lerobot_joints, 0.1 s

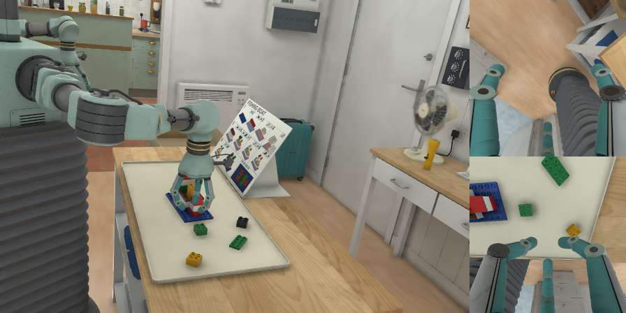R joints 80 109 -87 116 -121 99 -57, 234 -567 135, 0 0 -100, -83 -55 0, 40, tips 0 -28 147, 24 14 147, -24 14 147. L joints 104 72 -94 109 -124 121 -49, 416 407 230, 0 0 -100, 71 -71 0, 142, tips 0 82 147, 71 -41 147, -71 -41 147. Torso joints 367. Base. Camera -472 -1247 648, 73 58 -35, 65 -75 12
{"right_j1.pos": 79.8, "right_j2.pos": 108.5, "right_j3.pos": -87.0, "right_j4.pos": 115.8, "right_j5.pos": -120.5, "right_j6.pos": 99.2, "right_j7.pos": -56.5, "right_grip.pos": 28, "right_thumb_x.pos": 0.0, "right_thumb_y.pos": -28.2, "right_thumb_z.pos": 147.0, "right_index_x.pos": 24.3, "right_index_y.pos": 13.9, "right_index_z.pos": 146.7, "right_middle_x.pos": -24.2, "right_middle_y.pos": 14.2, "right_middle_z.pos": 146.7, "left_j1.pos": 104.3, "left_j2.pos": 71.7, "left_j3.pos": -93.5, "left_j4.pos": 109.3, "left_j5.pos": -123.7, "left_j6.pos": 121.1, "left_j7.pos": -48.7, "left_grip.pos": 100, "left_thumb_x.pos": 0.0, "left_thumb_y.pos": 82.0, "left_thumb_z.pos": 146.6, "left_index_x.pos": 71.1, "left_index_y.pos": -41.0, "left_index_z.pos": 146.5, "left_middle_x.pos": -71.1, "left_middle_y.pos": -41.0, "left_middle_z.pos": 146.5, "t1.pos": 367.1, "forward.pos": 0.0, "left.pos": 0.0, "turn_left.pos": 0.0}

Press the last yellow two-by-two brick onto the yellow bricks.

{"right_j1.pos": 79.9, "right_j2.pos": 113.6, "right_j3.pos": -92.2, "right_j4.pos": 109.4, "right_j5.pos": -117.8, "right_j6.pos": 93.0, "right_j7.pos": -57.0, "right_grip.pos": 29, "right_thumb_x.pos": 0.0, "right_thumb_y.pos": -28.2, "right_thumb_z.pos": 147.0, "right_index_x.pos": 24.5, "right_index_y.pos": 14.4, "right_index_z.pos": 146.8, "right_middle_x.pos": -24.6, "right_middle_y.pos": 14.8, "right_middle_z.pos": 146.9, "left_j1.pos": 104.3, "left_j2.pos": 71.7, "left_j3.pos": -93.5, "left_j4.pos": 109.2, "left_j5.pos": -123.8, "left_j6.pos": 121.1, "left_j7.pos": -48.7, "left_grip.pos": 100, "left_thumb_x.pos": 0.0, "left_thumb_y.pos": 82.0, "left_thumb_z.pos": 146.6, "left_index_x.pos": 71.1, "left_index_y.pos": -41.0, "left_index_z.pos": 146.5, "left_middle_x.pos": -71.1, "left_middle_y.pos": -41.0, "left_middle_z.pos": 146.5, "t1.pos": 366.7, "forward.pos": 0.0, "left.pos": 0.0, "turn_left.pos": 0.0}
